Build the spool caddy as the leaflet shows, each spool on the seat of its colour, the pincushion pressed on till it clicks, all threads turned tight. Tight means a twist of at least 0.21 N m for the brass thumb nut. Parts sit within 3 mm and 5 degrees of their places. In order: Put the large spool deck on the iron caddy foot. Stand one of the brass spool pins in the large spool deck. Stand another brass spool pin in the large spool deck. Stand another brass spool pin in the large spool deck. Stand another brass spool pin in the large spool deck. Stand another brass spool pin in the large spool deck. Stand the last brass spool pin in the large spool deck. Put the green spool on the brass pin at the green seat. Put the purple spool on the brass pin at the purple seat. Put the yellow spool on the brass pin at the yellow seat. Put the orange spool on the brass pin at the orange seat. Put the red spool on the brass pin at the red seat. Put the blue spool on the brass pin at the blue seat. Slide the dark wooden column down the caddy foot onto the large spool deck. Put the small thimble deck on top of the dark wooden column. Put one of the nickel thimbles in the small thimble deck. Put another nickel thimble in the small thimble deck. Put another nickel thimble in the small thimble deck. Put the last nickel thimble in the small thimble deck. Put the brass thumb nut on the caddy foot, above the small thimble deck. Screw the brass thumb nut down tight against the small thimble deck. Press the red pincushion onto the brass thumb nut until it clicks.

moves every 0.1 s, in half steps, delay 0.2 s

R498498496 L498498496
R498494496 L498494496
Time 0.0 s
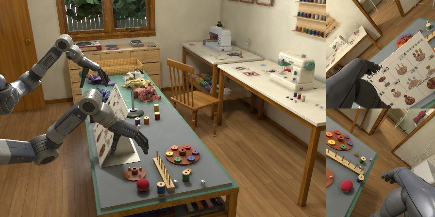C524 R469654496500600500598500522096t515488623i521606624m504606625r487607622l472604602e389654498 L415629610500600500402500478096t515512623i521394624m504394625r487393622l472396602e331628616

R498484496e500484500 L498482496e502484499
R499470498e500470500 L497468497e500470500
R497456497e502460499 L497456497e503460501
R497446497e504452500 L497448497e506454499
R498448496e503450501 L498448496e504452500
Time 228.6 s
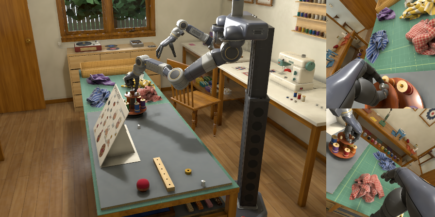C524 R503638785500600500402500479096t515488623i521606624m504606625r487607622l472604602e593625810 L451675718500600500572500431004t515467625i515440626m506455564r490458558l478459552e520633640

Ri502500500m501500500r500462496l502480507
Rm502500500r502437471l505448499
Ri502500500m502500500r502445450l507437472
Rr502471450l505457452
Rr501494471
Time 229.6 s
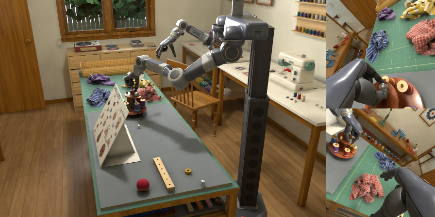C524 R503638785500600500402500479096t515489623i524603625m506605625r490540566l478539560e593625810 L451675718500600500572500431004t515467625i515440626m506455564r490458558l478459552e520633640

Rt500512500i500489500m500488500 Lt500503500i499497500
Rt500513500i500488500m500488500 L503498497502502499500t500503500i499496500
Rt500513500i500487500m500488500 L503496497t500507500i499492500m500500502r500500502l500500502
R497508479t500512500i500488500m500488500 L503480497500500500500t500507499i500492499m500501505r500500503l501502503
R486524445500498500500t500511500i500493500m500488500 L504452498m500500504r500501504l500501505
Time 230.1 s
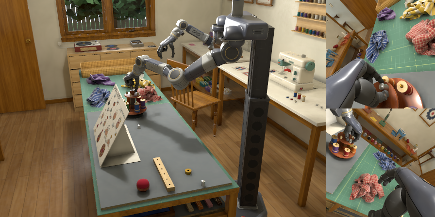C524 R503638785500600500402500479058t515510624i524580625m506585625r491541566l479539560e593625810 L451675719500600501572500431011t515472625i515435626m506455565r490458558l478459553e520633640

R477538416500494500500t500510500i500495500m500489500 L521430488500496500500m500501506r500500504e489482481
R469546398501494502500t500503500i500496500m500495500 L550422470500492500500t500501500m500501505l500500504e496494458
R468550387501494502500t500502500m500497500 L572430445500488500500r500500502l500500502e508510439
R469552384500494500500i500499500m500498500 L581446421500488500500m500500502r500500502
R468552387500494500500t501510498i499495499m500494498r499500498l500500498e428522471 L579462404499488498500i500501500m500500502l501500501
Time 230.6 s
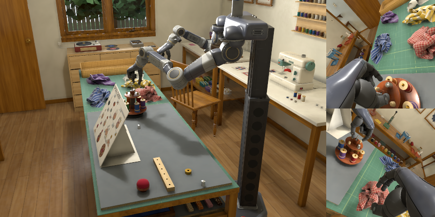C524 R496649763500600500403500475036t515520624i524571625m506572625r491541566l479539560e581630807 L460658713499600501576501435019t515477624i515429625m507457573r490458563l478461559e519631631

R467552390501494502500t500502500i500499500m500499500r499500500l500500499e426518468 L574470396499488498500r500501501
R467554390501494502500t501509498i500495499m500496499r500500498l500500498e424518460 L567474391499488498500r500501501
R467554390500494500500t499497501i500502501m500503501r500500501l500500501e425520451 L563478388498488496500
R467554390498494501500i500502500e428520443 L557480384498488496500r500501501
R467552390499494503500e431518439 L553482381497490499500
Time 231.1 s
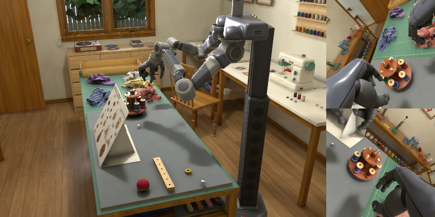C524 R486664732501600500405501469025t516528623i524567625m506568625r490540565l479539558e560636797 L479649685499600501583502445019t515477624i515430625m507457574r490459565l479461559e531640610

R469554389501494502500e432514432 L551482380497490499500
R467554390501494502500e436512426 L546480380499488498500
R467554390499492503500e440508422 L539482379499488498500
R466552392498494501500e445506417 L537484378498488496500
R464552393498494501500e449502411 L531482376498488496500
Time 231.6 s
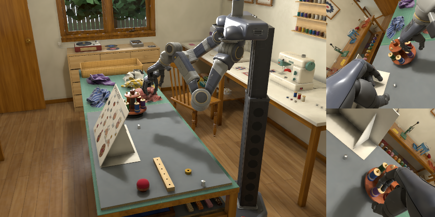C524 R477679701500600501407501463032t515523624i524570625m506571625r490540566l479539560e542639778 L491644652499600501589502454019t515477624i515430625m507457574r490460566l479461559e549646595

R464554393499494503500e453496407 L525482376499488498500
R466552392499494503500e460492402 L516484376500488500500
R467552394499494503500e467490394 L507484376499490498500
R470548406e476488399 L496486390499490498500
R472538425498496501500 L483490413500492500500
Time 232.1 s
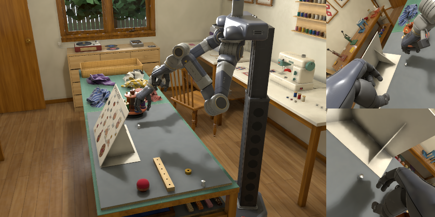C524 R467695671501600501410501457032t515523624i524570625m506571625r490540566l479539560e529638751 L496640618500600500593500464019t515477624i515430625m507457574r490460566l479461560e564647586

R481524454 L482492447498494501500
R493508484 L491494480
L500496500
hold
hold
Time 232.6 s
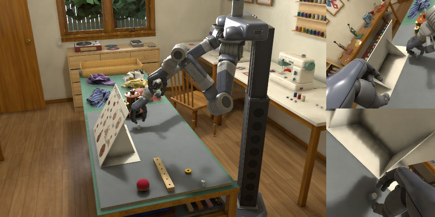C524 R463701659501600501410501456032t515523624i524570625m506571625r490540566l479539560e527636738 L492638604500600500595500469019t515477624i515430625m507457574r490460566l479461560e566644583

hold
hold
R498498501 L502500504
R499498503
hold
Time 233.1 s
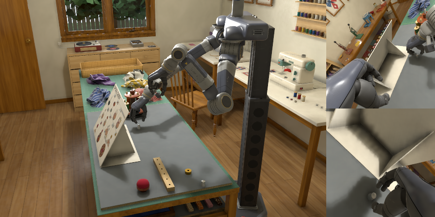C524 R463701659500600500410501456032t515523624i524570625m506571625r490540566l479539560e527636738 L492638604500600500595500469019t515477624i515430625m507457574r490460566l479461560e566644583

hold
L503498503
R503502501
R500516500
R496530500
R498534501
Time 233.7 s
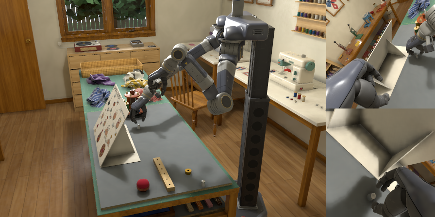C524 R463701659500600500410500456032t515523624i524570625m506571625r490540566l479539560e528636737 L492638605500600500595500469019t515477624i515430625m507457574r490460566l479461560e566645583

R502532499
R503520501
hold
hold
hold
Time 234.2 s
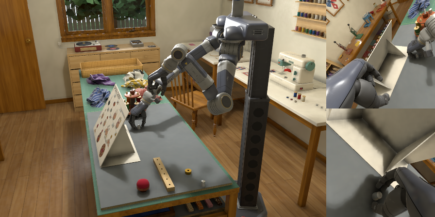C524 R462709659500600500410501456032t515523624i524570625m506571625r490540566l479539560e529638734 L492638604500600500595500469019t515477624i515430625m507457574r490460566l479461560e566645583

R502498504
hold
hold
R502496504
hold
R503498503
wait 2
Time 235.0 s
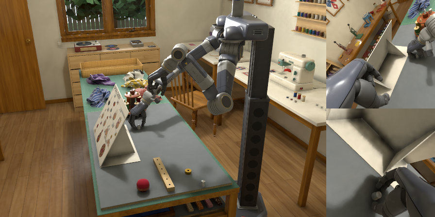C524 R462709659500600500410500456032t515523624i524570625m506571625r490540566l479539560e529638734 L492638605500600500595500469019t515477624i515430625m507457574r490460566l479461559e566645583

Rt500506500i500496500m500495500
hold
Ri500496500m500495500
Rt500505500i500496500m500495500
Rt500504500i500496500m500495500
Rt500504500i500496500m500495500
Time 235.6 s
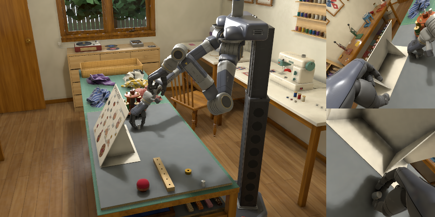C524 R462709659500600500410500456021t515530624i524565625m506565625r490540566l479539560e529638734 L492638605500600500595500469019t515477624i515430625m507457574r490460566l479461560e566645583

Rt500505500i500496500m500495500
Rt500505500i500496500m500495500
Rt500503500i500496500m500495500
Ri500499500m500499500
Rt501506498i499498499m500498499r500500499l500500499
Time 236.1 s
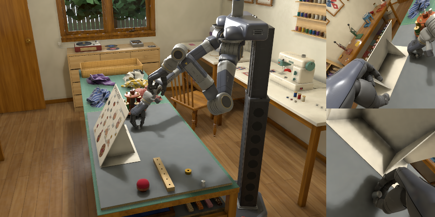C524 R462709659500600500410500456011t515534625i524561626m506558626r490540566l479539560e529638734 L492638605500600500595500469019t515477624i515430625m507457574r490460566l479461560e566645583

Rt501509497i499497499m500498498r500500497l501500497
R501480506m500497498
R500450513t500509498i499495499m500496499r500500497
R492422530t500508498i499494498m500496498r500500497l501500498e484478542
R484408556t500507498l500500498e482472561
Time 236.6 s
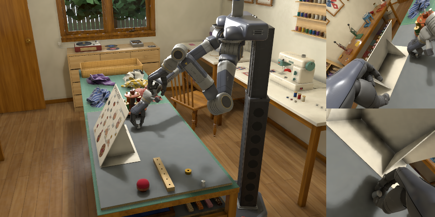C524 R462704660500600500410500456009t515536624i524562626m506558625r490540563l479539557e528637737 L492638604500600500595500469019t515477624i515430625m507457574r490460566l479461559e566645583

R476404577
R472408588t501508498m500496499r500500497l500500498
R471416590
R472426588
R477440574r500501499l500501499e499472547
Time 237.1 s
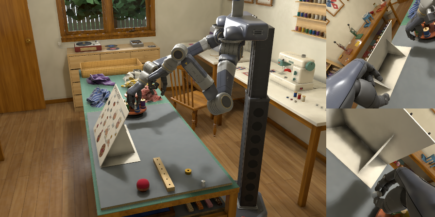C524 R454678682500600500410500456009t515535625i524561625m506557626r490540559l479539554e526631755 L492638605500600500595500469019t515477624i515430625m507457574r490460566l479461560e565645583

R482456557
R488470545
R490476540r500501499l500501499
R489484538
R489494538
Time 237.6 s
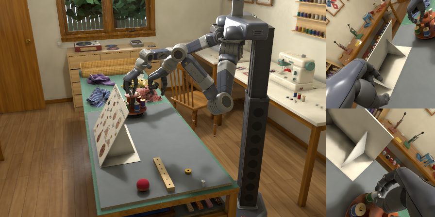C524 R449668696500600500410500456009t515535625i524561625m506557626r490541558l478541553e526626765 L492638604500600500595500469019t515477624i515430625m507457574r490460566l479461560e566645583

R493500527
R498500514
hold
hold
hold
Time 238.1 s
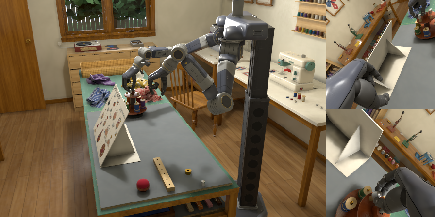C524 R447668701500600500410500456009t515535625i524561625m506557626r490542558l478541552e527626767 L492638605500600500595500469019t515477624i515430625m507457574r490460566l479461559e566645583

hold
hold
R504498500
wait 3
R502506505
R502512510501500502500
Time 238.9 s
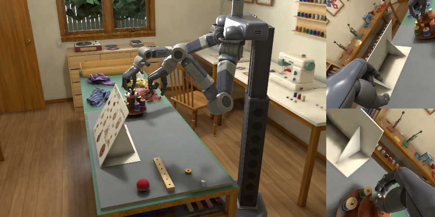C524 R448668700500600500410500456009t515535625i524561625m506557626r490542558l478541552e527626767 L492638605500600500595500469019t515477624i515430625m507457574r490460566l479461560e566645583

R502514508
R503514503
R503514503
R503514503
R503512501
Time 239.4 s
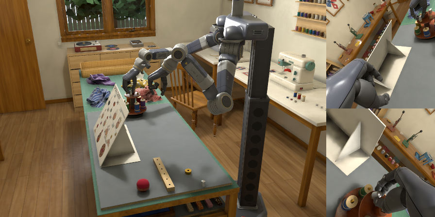C524 R448672701500600501410500456009t515535625i524561625m506557626r490542558l478541552e528628767 L492638605500600500595500469019t515477624i515430625m507457574r490460566l479461560e566645583

R503512501
hold
hold
hold
R503500501500498500500t500504499i500498500m500498499
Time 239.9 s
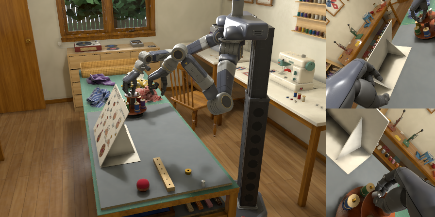C524 R448674701500600501410500456009t515535625i524561625m506557626r490542558l478541552e529629767 L492638605500600500595500469019t515477624i515430625m507457574r490460566l479461560e566645583

Rt500499500i500499500m500499500
Rt500498500i500502500m500502500
R503498503500502500500t500497500i500503500m500503500
Rt500497500i500504500m500505500
R503492501t500493500i500508500m500509500r500500502l500500502e495490502
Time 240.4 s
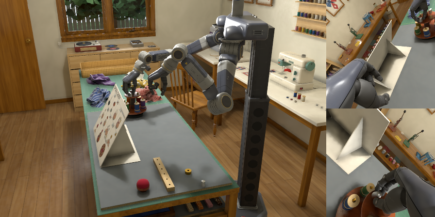C524 R448674701500600501411500455013t515533625i524562626m506559626r490542558l478541552e529629767 L492638605500600500595500469019t515477624i515430625m507457574r490460566l479461560e566645583

R503468501t500491500i500508500m500511500r500498503
R501438502i500505500r500499506l501498505
R502406504m500504500
R503386503r500500504l500499504e479444503
R503376501l500500502e478436499
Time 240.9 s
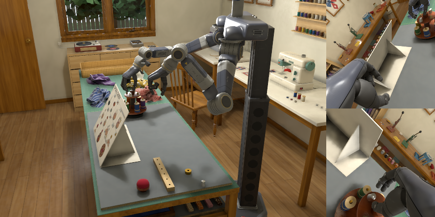C524 R447662701500600501410500456032t515523625i524571626m506571626r490540563l479539557e526623768 L492638605500600500595500469019t515477624i515430625m507457574r490460566l479461560e566645583

R503378501r500500502l500500502e478434495
R503402501
R503428501
R503462501
hold
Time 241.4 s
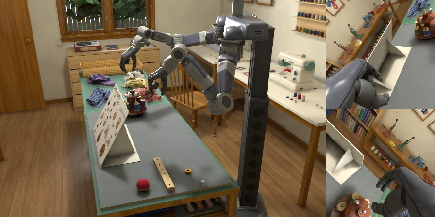C524 R448634701500600501410500456033t515523625i524570626m506571626r490540566l479539559e521608767 L492638605500600500595500469019t515477624i515430625m507457574r490460566l479461559e566645583

hold
hold
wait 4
B500499503
B500497511
B500494523
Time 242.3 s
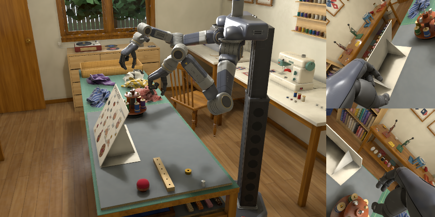C524 R447632701500600501410500455033t515523625i524570626m506571626r490540566l479539559e521608767 L493638604500600500595500469019t515477624i515430625m507457574r490460566l479461560e566645583

B500490536
R504498505 B500487547
B500484556
B500482563
L502498504 B500480569
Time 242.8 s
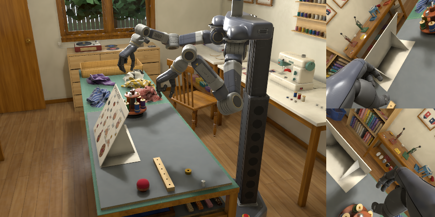C524 R447632683500600501418500443033t515523625i524570626m506571626r490540566l479539559e511608760 L506638594500600500599500483019t515477624i515430625m507457574r490460566l479461560e582645584

B500480574
B500479576
B500479575
B501480572
B501482568
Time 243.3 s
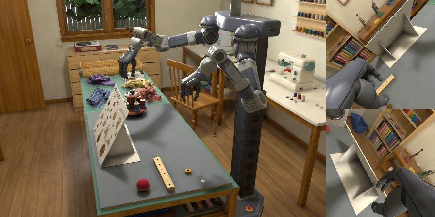C524 R455632650499600501437500422033t515523625i524570626m506571626r490540566l479539559e494608741 L536638581500600500599500511019t515477624i515430625m507457574r490460566l479461560e612645592

B500483561
B500485553
B500488543
B500491532
B499495520
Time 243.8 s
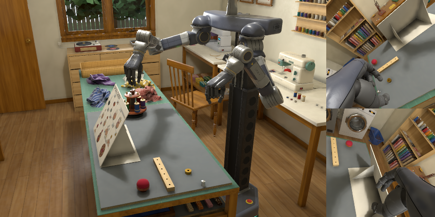C524 R467632626499600501456500410033t515523625i524570626m506571626r490540566l479539559e485608723 L561638577500600500594500533019t515477624i515430625m507457574r490460566l479461560e632645604

hold
hold
hold
hold
hold
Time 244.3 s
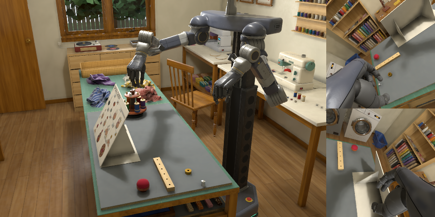C524 R469632623499600501459500409033t515523625i524570626m506571626r490540566l479539559e484608720 L566638576500600500593500536019t515477624i515430625m507457574r490460566l479461559e636645606

R482500541500498500500
R462504581
R451506604499496498500
R446508613499494498500e491524592
R443510616e497520589
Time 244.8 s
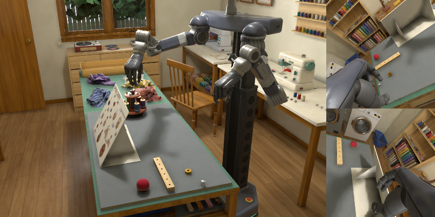C524 R462633636499600501461500408033t515523625i524570626m506571626r490540566l479539559e482612732 L565638576500600500593500536019t515477624i515430625m507457574r490460566l479461560e636645606

R444510613500496500500e503520584
R446514613500494500500e510522579
R446516613
R446520613502496499500
R443522612502494499500
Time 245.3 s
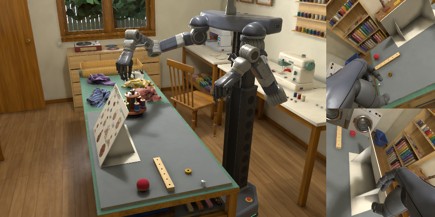C524 R446637668499600500465500407033t515523625i524570626m506571626r490540566l479539559e484619757 L565638576500600500593500536019t515477624i515430625m507457574r490460566l479461560e636645606

R445530611500494500500e520516553
R448538607500496500500e521514550
R451550604500496500500e522518538
R454562596500496500500e521522526
R460580582500496500500e520528515
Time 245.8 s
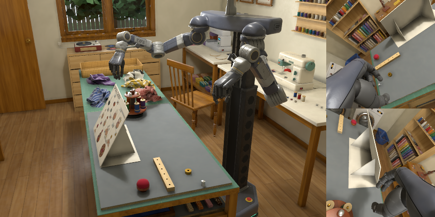C524 R431647697500600500469500405033t515523625i524570626m506571626r490540566l479539559e490624771 L565638577500600500593500536019t515477624i515430625m507457574r490460566l479461560e636645606

R468596565500496500500e518530505
R479610545502494499500e518534496
R487618530e516536486
R494614516501496502500e513536481
R499604507501496502500e510530478
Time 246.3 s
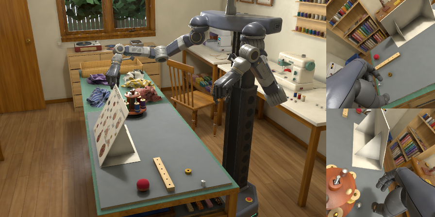C524 R423675714501600500473500404033t515523625i524570626m506571626r490540566l479539559e496633772 L565638577500600500593500536019t515477624i515430625m507457574r490460566l479461560e636645606

R502576504e506520480
R503546501501498502500e502510486
R503532501
R503532501
R503532501498498501500
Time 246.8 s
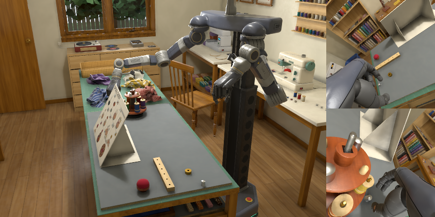C524 R423694714500600500476500403033t515523625i524570626m506571626r490540566l479539559e497638768 L565638577500600500593500536019t515477624i515430625m507457574r490460566l479461560e636645606

R502530499
R501518502500500500500
hold
R503498501
hold
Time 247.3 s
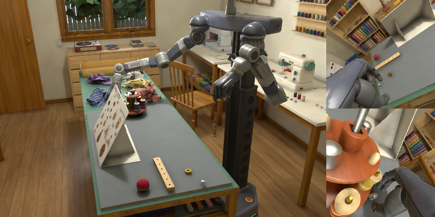C524 R423701714500600500476500403033t515523625i524570626m506571626r490540566l479539559e498640766 L565638577500600500593500536019t515477624i515430625m507457574r490460566l479461560e636645606

hold
hold
R504498498
R503496497
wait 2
R503498501
hold
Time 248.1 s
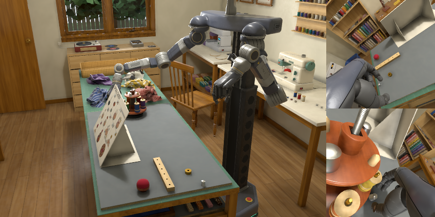C524 R423700714500600500476500403033t515523625i524570626m506571626r490540566l479539559e498640765 L565638577500600500593500536019t515477624i515430625m507457574r490460566l479461560e636645606

R500508500
R493522494
R492530493
R497536497
R500528500
R503512501
